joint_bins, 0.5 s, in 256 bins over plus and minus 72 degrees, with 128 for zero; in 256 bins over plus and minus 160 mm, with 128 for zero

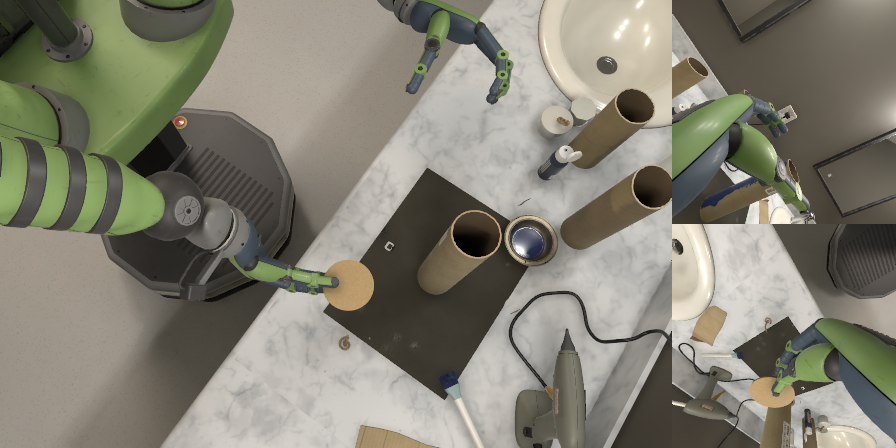R joints -9 21 7 130 82 -14 81, 614 -98 260, 88 37 -31, -29 -11 -95, 0, tips 15 34 146, 23 49 144, 6 50 144. L joints -27 36 -52 136 142 89 -72, 610 206 356, 50 -86 9, -86 -50 1, 94, tips 15 14 145, 23 -95 144, 6 -96 144. Torso joints 579. Camera 702 -199 994, -16 23 -96, 82 58 0

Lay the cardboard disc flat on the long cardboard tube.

138 136 157 103 182 110 67 0 128 128 128 128 128 128 128 128 128 128 128 128 128 128 128 128 205 128 128 128 128 128 128 128 128 128 129
